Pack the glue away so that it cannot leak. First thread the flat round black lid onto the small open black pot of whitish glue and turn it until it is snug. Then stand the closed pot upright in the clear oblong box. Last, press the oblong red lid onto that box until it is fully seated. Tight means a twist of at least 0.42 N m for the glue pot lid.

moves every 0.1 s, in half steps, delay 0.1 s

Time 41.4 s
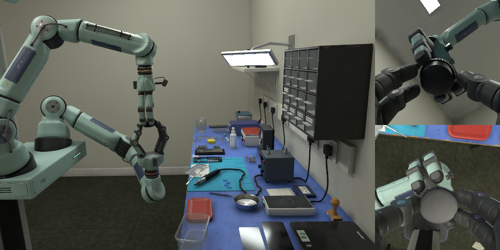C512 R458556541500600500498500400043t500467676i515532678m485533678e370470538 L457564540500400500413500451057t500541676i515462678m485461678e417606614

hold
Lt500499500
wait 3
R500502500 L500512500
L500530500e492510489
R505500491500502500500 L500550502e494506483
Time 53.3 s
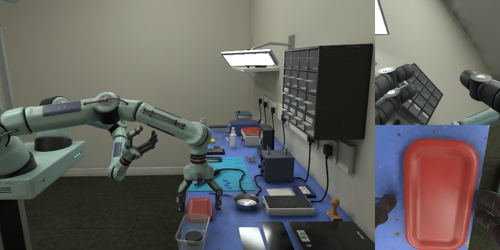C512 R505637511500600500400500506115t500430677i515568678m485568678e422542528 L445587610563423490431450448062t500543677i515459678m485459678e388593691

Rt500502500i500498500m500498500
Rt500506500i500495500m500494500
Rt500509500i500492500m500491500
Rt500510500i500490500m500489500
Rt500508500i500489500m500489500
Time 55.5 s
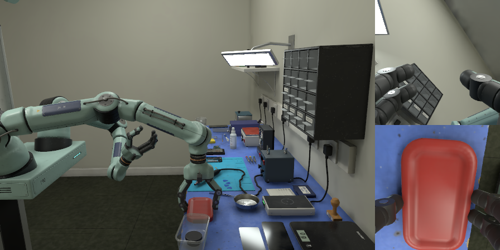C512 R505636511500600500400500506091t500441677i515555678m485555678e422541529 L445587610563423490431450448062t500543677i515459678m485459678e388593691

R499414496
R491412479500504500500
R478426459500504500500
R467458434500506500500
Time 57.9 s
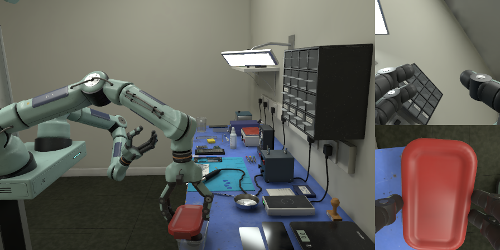C512 R495619463504600496402505520091t500441677i515555678m485555678e420523511 L445587610563423490431450448062t500543677i515459678m485459678e388593691

R506512499
R502508498
R503504494
R505502491
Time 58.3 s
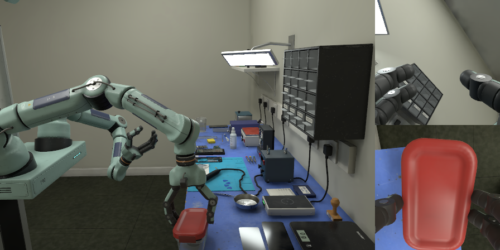C512 R497621462506600494402507520091t500441677i515555678m485555678e421525511 L445587610563423490431450448062t500543677i515459678m485459678e388593691

R505500491
R503500494502500502500
R501502496505500503500
R502506498507500505500
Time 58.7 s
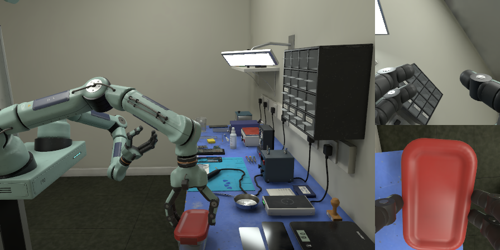C512 R498622461505600495402506520091t500441677i515555678m485555678e422527508 L445587610563423490431450448062t500543677i515459678m485459678e388593691

R502506498507500505500
R502506500505500505500
R500506500503500504500
R500506502502498502500
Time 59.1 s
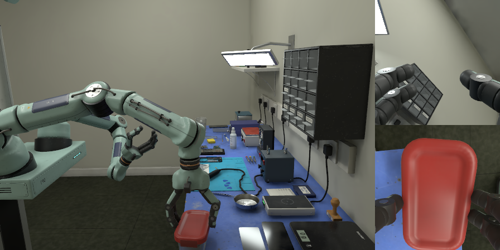C512 R498623460501600499402501521091t500441677i515555678m485555678e422531503 L445587610563423490431450448062t500543677i515459678m485459678e388593691

hold
hold
hold
hold
R500504500
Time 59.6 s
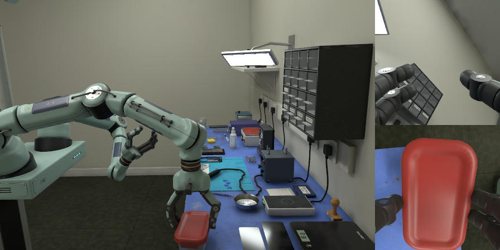C512 R498624461500600500402500520091t500441677i515555678m485555678e423532502 L445587610563423490431450448062t500543677i515459678m485459678e388593691

R500510500
R500514500
R500518500
R500520500
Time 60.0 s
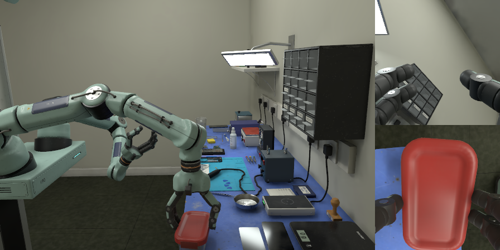C512 R498624461501600500402501520091t500441677i515555678m485555678e423532502 L445587610563423490431450448062t500543677i515459678m485459678e388593691

R498520500
R498520500
R500522500
R500522500
hold
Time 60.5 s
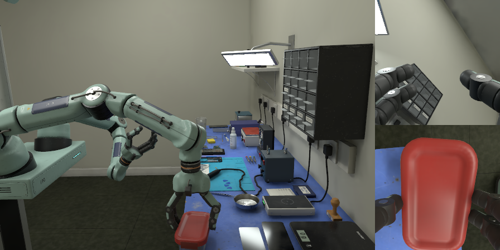C512 R498625461501600500402501520091t500441676i515555678m485555678e423533502 L444587610563423490431450448062t500543677i515459678m485459678e388593691

hold
R500508500t500513500i500489500m500488500
R500510500t500500501i500500501m500500501
R500508500t500499500i500501500m500501500
R498504500
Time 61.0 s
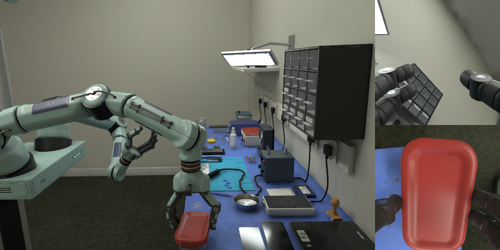C512 R498625461501600500402500520093t500440676i515556678m485555678e423533502 L445587610563423490431450448062t500543677i515459678m485459678e388593691

R500500500i500501500m500501500
R500496500t500499500i500501500m500501500
R500482500t500496500i500505500m500505500
R498460500t500492500i500509500m500509500
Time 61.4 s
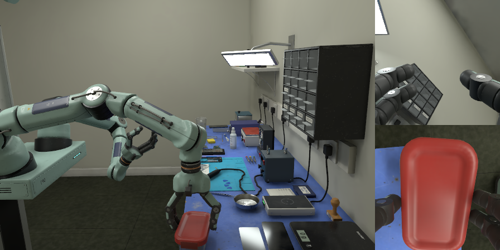C512 R498625461500600500402500520096t500438676i515557678m485557678e423532502 L445587610563423490431450448062t500543677i515459678m485459678e388593691

R490430503499500496500t500491500i500511500m500511500
R479414507497502492500t500495500i500507500
R469422510496500486500t500499500m500504500
R461444511496500484500m500501500
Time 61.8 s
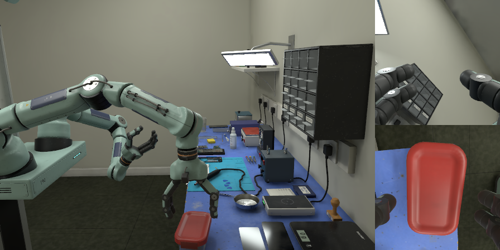C512 R496613461504600499402504520115t500430676i515567678m485567678e420521506 L445587610563423490431450448062t500543677i515459678m485459678e388593691

R457458510496500484500
R455460510494500483500
R451458513493500481500
R448458515493500479500
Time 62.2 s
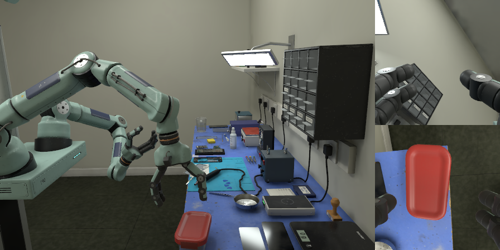C512 R488602463516599496403517520114t500431676i515567678m485568678e411503516 L445587610563423490431450448062t500543677i515459678m485459678e388593691

R448460515493500481500
R453468512494500483500
R465476509496502488500e458458518
Re481482511
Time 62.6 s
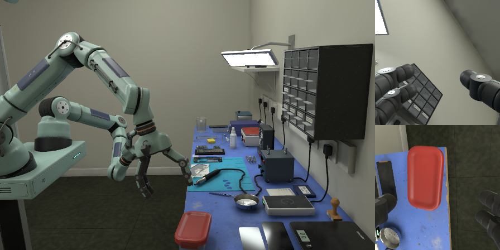C512 R478594466531595492407532519114t500431676i515567678m485568678e397486522 L445587610563423490431450448062t500543677i515459678m485459678e388593691

R496498501500500500500
hold
hold
hold
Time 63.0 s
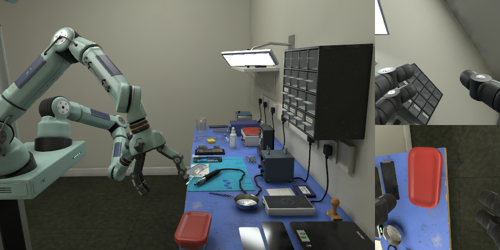C512 R476593466533594492408534519114t500431676i515567678m485568678e395483523 L445587610563423490431450448062t500543677i515459678m485459678e388593691

hold
hold
hold
hold
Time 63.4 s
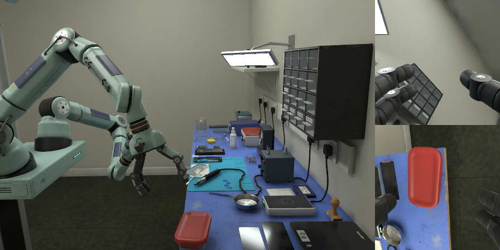C512 R476593466533594492408534519114t500431676i515567678m485568678e395484523 L445587610563423490431450448062t500543677i515459678m485459678e388593691

hold
hold
hold
hold
